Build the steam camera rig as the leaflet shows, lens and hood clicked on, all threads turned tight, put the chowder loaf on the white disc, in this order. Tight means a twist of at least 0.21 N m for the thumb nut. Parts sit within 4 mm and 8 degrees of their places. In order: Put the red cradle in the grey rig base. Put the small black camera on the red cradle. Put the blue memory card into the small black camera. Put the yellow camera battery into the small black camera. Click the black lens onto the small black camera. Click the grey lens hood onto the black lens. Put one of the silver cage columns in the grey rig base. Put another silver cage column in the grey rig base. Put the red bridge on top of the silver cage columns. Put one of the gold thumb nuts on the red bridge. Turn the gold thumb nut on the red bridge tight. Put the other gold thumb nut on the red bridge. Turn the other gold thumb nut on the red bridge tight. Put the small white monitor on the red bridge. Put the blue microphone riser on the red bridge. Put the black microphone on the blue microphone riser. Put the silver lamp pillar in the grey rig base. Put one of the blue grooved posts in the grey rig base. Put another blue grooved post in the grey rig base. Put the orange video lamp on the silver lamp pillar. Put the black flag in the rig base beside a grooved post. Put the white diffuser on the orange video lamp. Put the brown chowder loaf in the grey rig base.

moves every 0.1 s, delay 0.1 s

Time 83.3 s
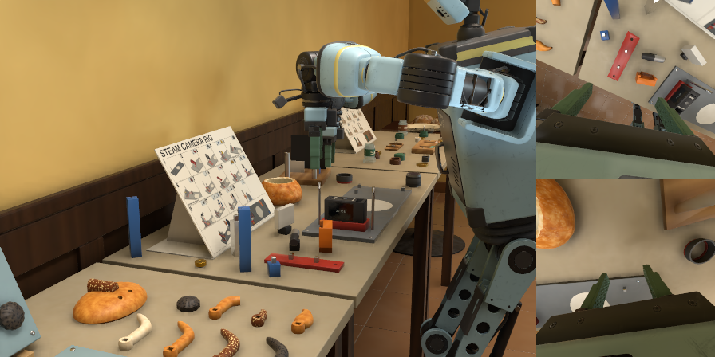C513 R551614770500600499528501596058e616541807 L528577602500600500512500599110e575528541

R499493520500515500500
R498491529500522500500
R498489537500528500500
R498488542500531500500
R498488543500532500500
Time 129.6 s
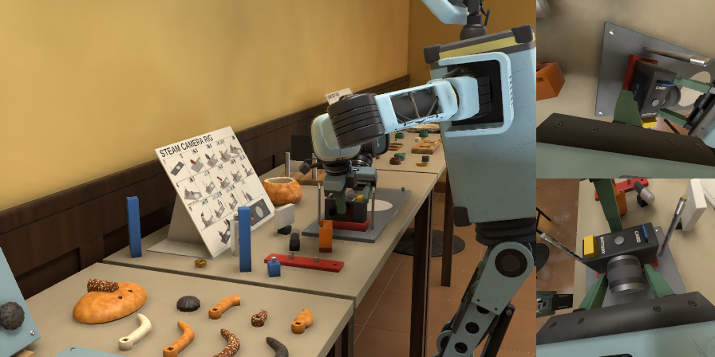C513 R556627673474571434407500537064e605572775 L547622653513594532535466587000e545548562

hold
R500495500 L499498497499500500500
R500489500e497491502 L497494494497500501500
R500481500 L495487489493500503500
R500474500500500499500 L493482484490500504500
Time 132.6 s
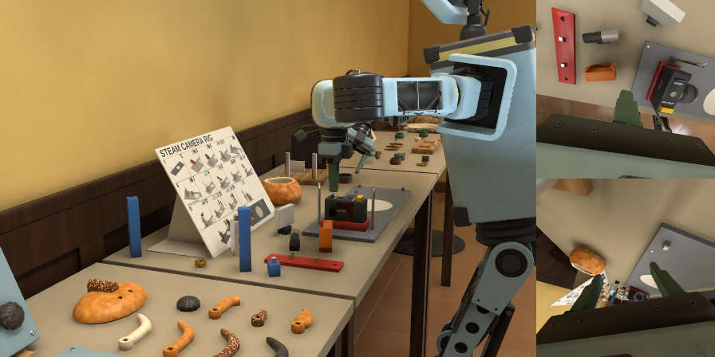C513 R565617781456571444589543485082e662554806 L541603637500600500536499593000e546537560

R504505545486524484500
R504504546486524484500
R504504545487524484500
R503506539489521486500
R503508531491517488500
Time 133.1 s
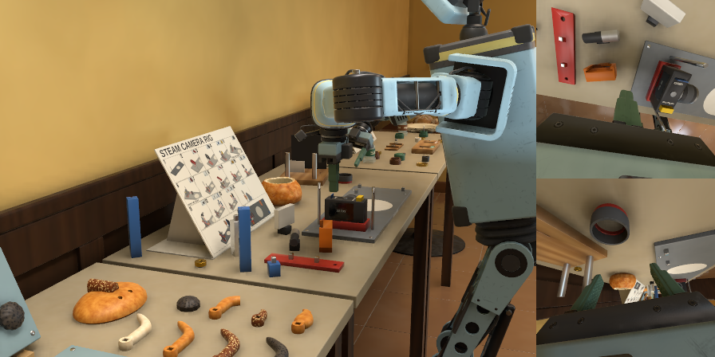C513 R567619803453570447581511442082e661555806 L541603637501600500536499593000e545537560

R502510518494510493500
R500511508498504498500
hold
R500502500
hold
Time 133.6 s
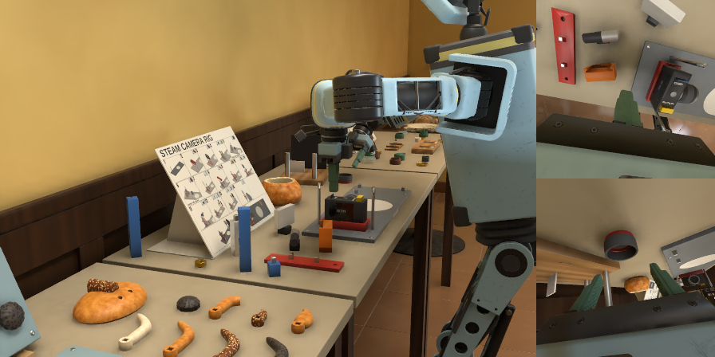C513 R568624810452571448573500432082e658557806 L541603637501600500536499593000e545537560

hold
hold
R500504500
R500509500e495500500
R500515499501500499500
R499519500
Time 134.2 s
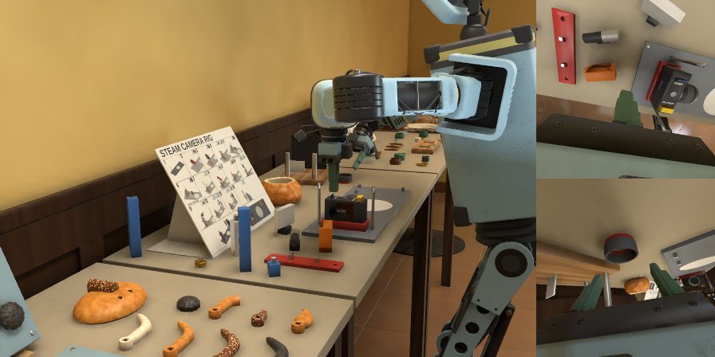C513 R568626810452571448574500432082e657557806 L541603637501600500536499593000e546537560

R500522499
R500520500
R500516500
R500512500
hold
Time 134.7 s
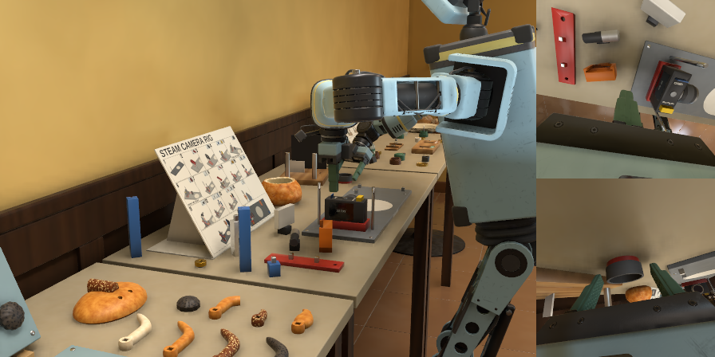C513 R568637810453572449574500432082e653562804 L541603637501600500536499593000e546537560

hold
hold
R500500500500499500460
R500500500500499500460
R499500500500500500460
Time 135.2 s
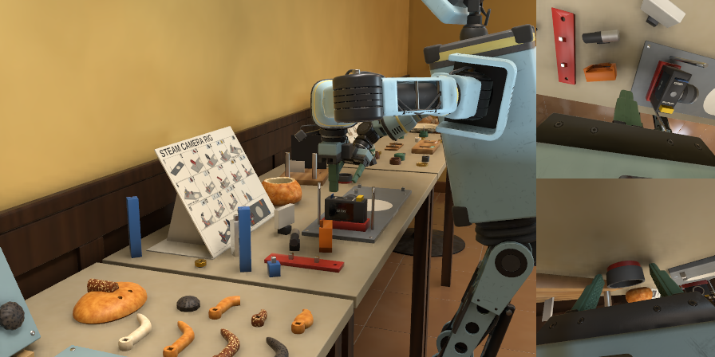C513 R568637810453572449574500433072e653563804 L541603637500600500536499593000e546537560

R500500499500500500460
R500500499500500500490
R500500500500500500490
R500500500500500500490
R500500500
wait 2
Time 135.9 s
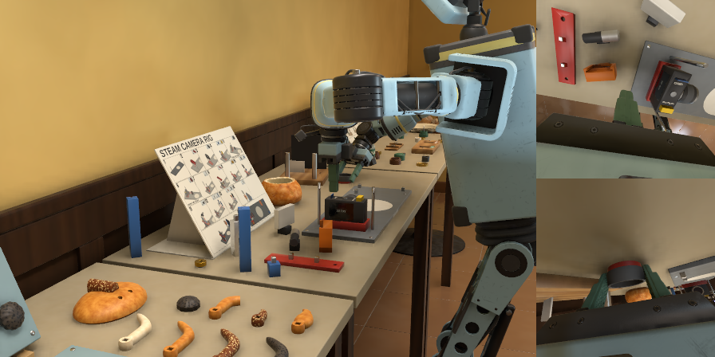C513 R568637810453572448574500433058e653563804 L541603637501600500536499593000e545537560

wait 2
R500495500 L501503503501500500500
R500488500 L503506507503501499500
R500477500 L506511512507501497500
R501467500 L509516518511501495500
R500462496501497502500 L512521523514501494500
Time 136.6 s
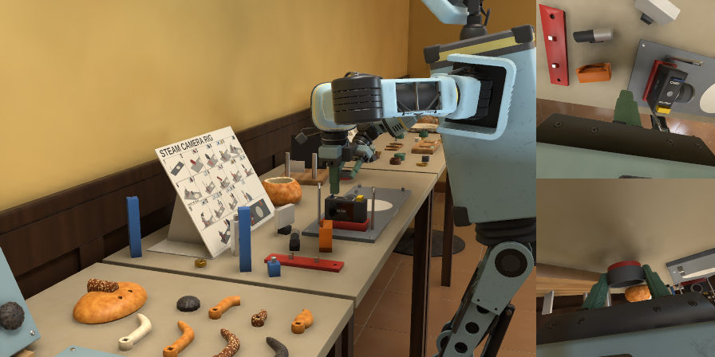C513 R568630810453572449574500433058e657558805 L542607641504600508537491592000e545540561

R500462489504493505500 L513524527516501494500
R499472476508486509500 L510524523514501495500
R498483464512479514500e510491502 L508521516510501496500e499510502
R497493457513475517500 L504516509506501498500
R497499457514474517500 L501510503
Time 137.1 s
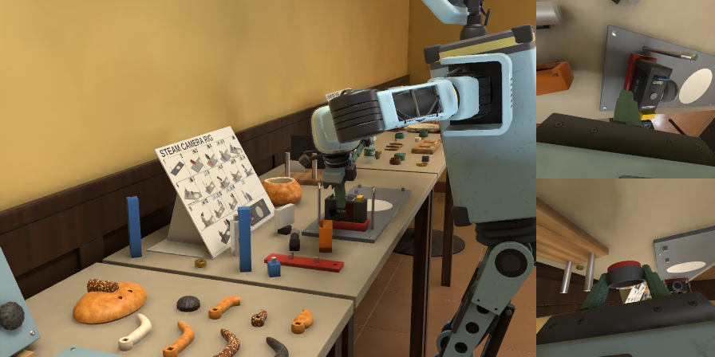C513 R567615798454571447586522455058e663553807 L548619652513595530537467587000e545547562

R497502456514474517500
R498502456514475517500 L500501500
R498502457514475517500
R497503458513474517500
R497503457513474518500e490503499
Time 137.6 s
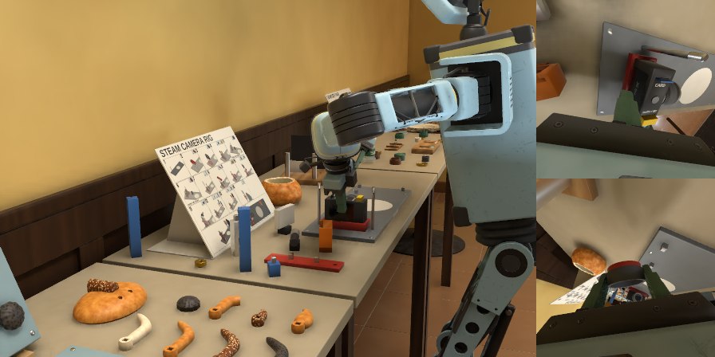C513 R566616774458572444583556509058e662555806 L548621652513594531538466586000e545547562

R497502457513475518500
R497501457512475518500
R498503457512475518500
R497502457512475519500
R498502457512475519500
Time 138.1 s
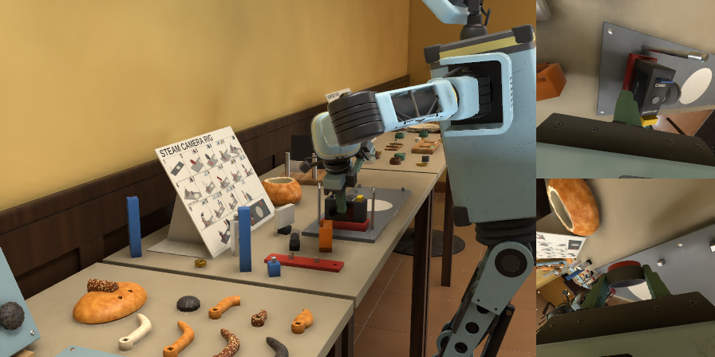C513 R564618750461571441543570557058e655559805 L548621652513594531538466586000e545547562

R498502457511475518500e479507496
R497502457511475518500e476506495
R497502457511475519500
R497502458511475520500
R498503457511475520500
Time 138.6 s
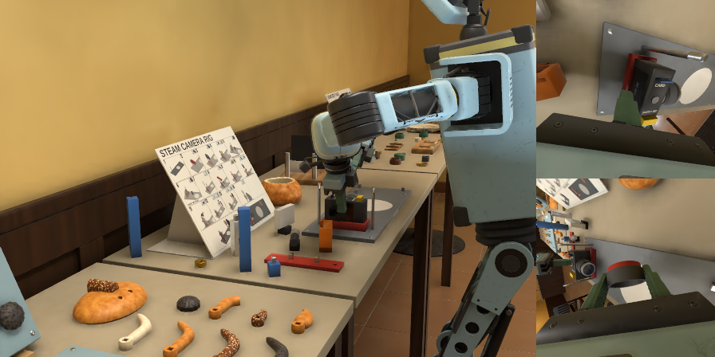C513 R562619726465571439484560578058e642563802 L548621653513594531538466586000e545547562

R498502457510475520500
R497502457510475520500e470507487
R497502458510475520500e468505485
R497502457510475520500e468506483
R498503458509476519500e469506481
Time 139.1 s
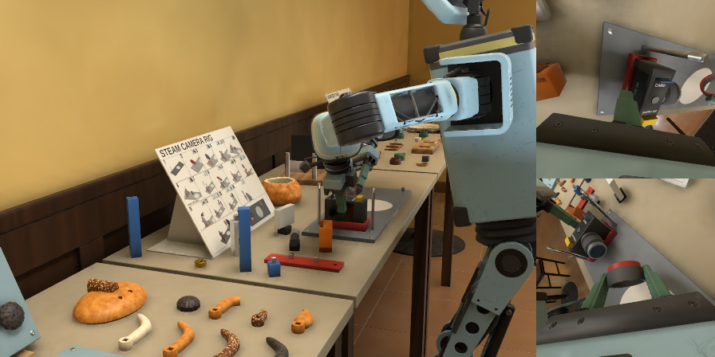C513 R561620702469570436430529565058e626567794 L548621652513594531538467586000e545547562

R498504462508478518500
R498506468507481515500
R498509480505488510500
R499510492
R500507499500499501500
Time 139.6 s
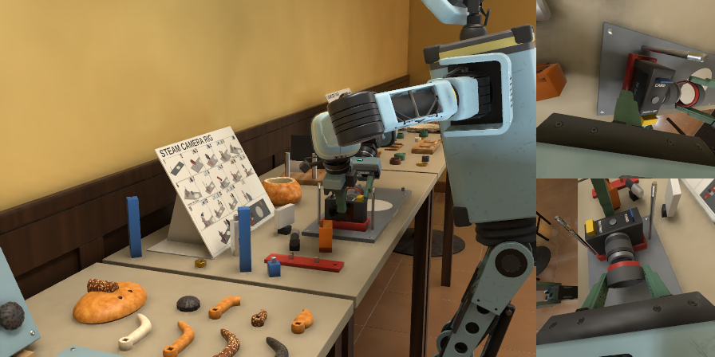C513 R560624686472571435408501540058e616570786 L548621652513594531538466586000e545547562

R501502500
hold
R500500500
hold
hold
hold
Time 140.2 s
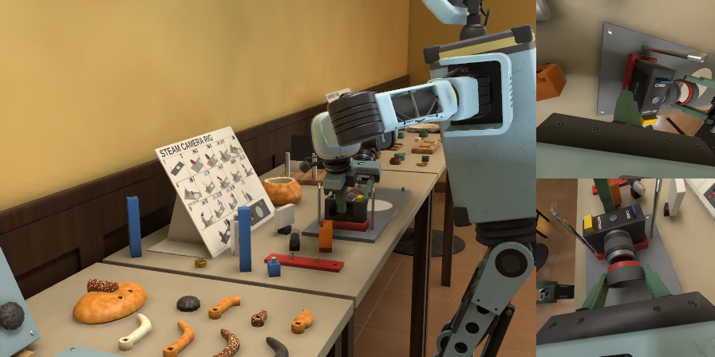C513 R560625686472570435408500539058e616571785 L548621652513594531538466586000e545547562

R500501497501500500500 L500502502500499499500
R500502494502499499500 L501505505500498499500
R499502492 L502506506500498499500
R498501492 L502505506500498499500
R498501494501500500500 L502502506
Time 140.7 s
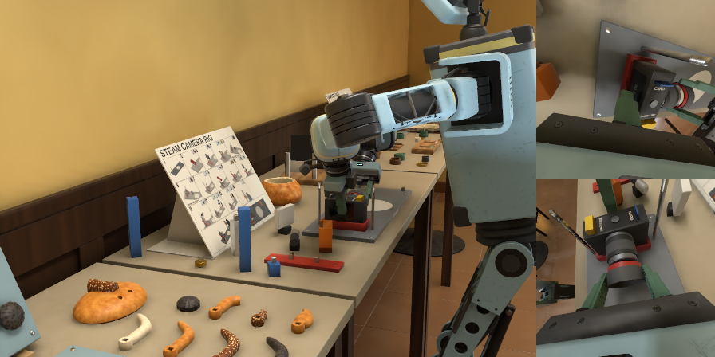C513 R560626683474572436408500538058e613571784 L548623654513594531535466587000e544548563

R498501495 L502500505
R498500495
R498500494 L501500502500500500500
R498500493
R498501493
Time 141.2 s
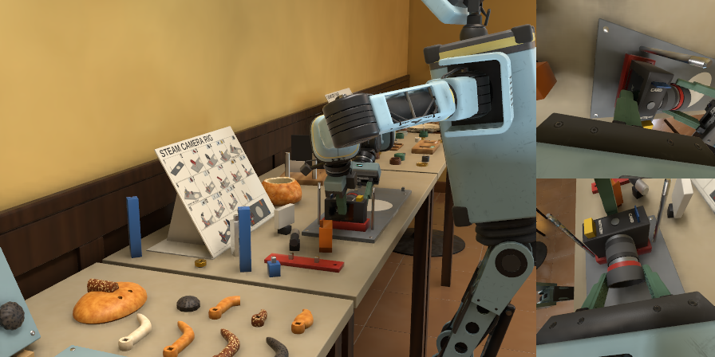C513 R559626682473572436408500539058e612572782 L548623656513594530534467588000e543549565

R499501495
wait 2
R499501496
R498501495 L502500503
R498501494 L502500504
R498501493 L502501505
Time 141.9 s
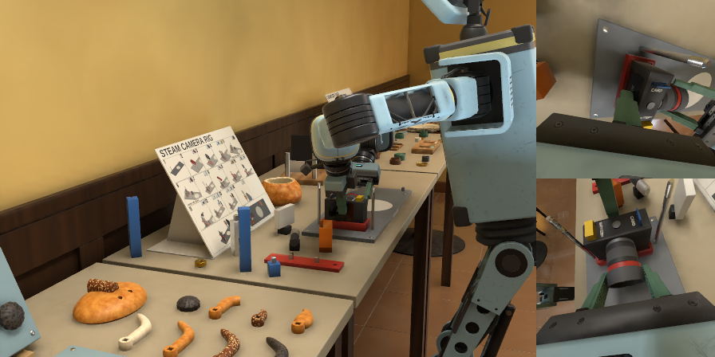C513 R559626680474573437408500538058e611572781 L548623656513595530534467588000e543549565

R497501492 L503501506
R497501492 L503501507
R497501491
R496501490 L504500507
hold
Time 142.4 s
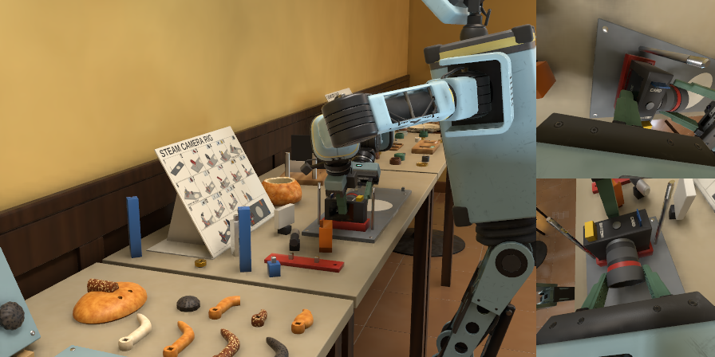C513 R559626680474573437408500538058e610572781 L548623656512595529534468589000e542549566

L504501508
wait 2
R497501492 L503501506
R498501494 L502501503
R500501497 L501501501
R501501500 L500500498
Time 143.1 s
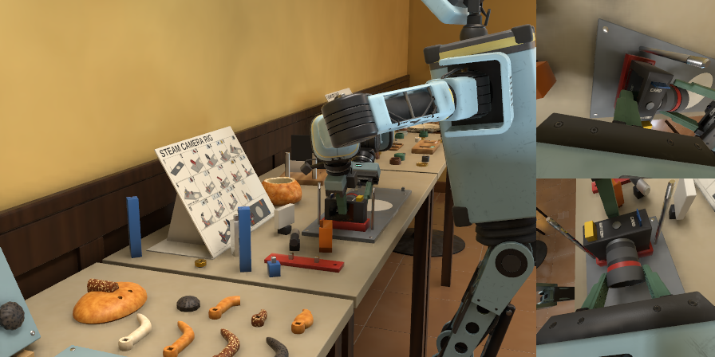C513 R559626680474573437408500538058e610572780 L548623656512595529534468588000e542549566

R501501502 L499499496
R502501503 L498498494
L497497494
R501500502 L498497495
hold
